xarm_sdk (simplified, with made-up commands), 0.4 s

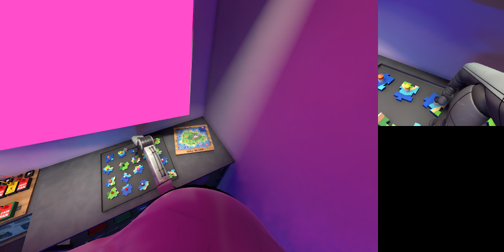R 502 453 67, -19 32 -93, 85 53 0, 18, tips 19 30 149, 20 82 150, 8 52 90, -14 48 80. Base. Head 9 50. Camera 106 12 868, 64 10 -76, 15 -99 0
arm.set_servo_cartesian([502.4, 453.3, 66.7, 179.8, -22.0, 121.8])
arm.set_gripper_position(130)
arm.move_thumb(19.3, 30.4, 148.7)
arm.move_index(20.0, 81.7, 150.0)
arm.move_middle(8.4, 52.5, 89.7)
arm.move_ring(-13.7, 48.3, 79.9)
base.move(0.0, 0.0, 0.0)
head.move(8.6, 49.7)

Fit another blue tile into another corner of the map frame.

arm.set_servo_cartesian([461.3, 572.4, 63.2, 179.5, -27.5, 125.8])
arm.set_gripper_position(127)
arm.move_thumb(19.5, 30.4, 148.7)
arm.move_index(20.0, 81.8, 150.0)
arm.move_middle(8.3, 52.6, 89.9)
arm.move_ring(-13.7, 48.2, 79.5)
base.move(-0.1, 0.0, 0.0)
